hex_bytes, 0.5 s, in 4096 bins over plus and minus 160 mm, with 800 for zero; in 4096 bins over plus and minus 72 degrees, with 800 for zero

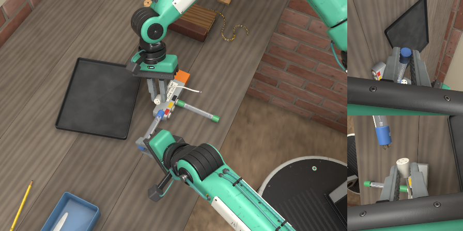R 5 938 559, 14 90 -40, -94 25 24, 17. L -29 891 393, -56 67 49, -49 -75 45, 17. Camera 1072, 4 88 47, 100 -5 0

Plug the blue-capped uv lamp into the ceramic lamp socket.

800800800800800800FF97B68B086478184683EFFF
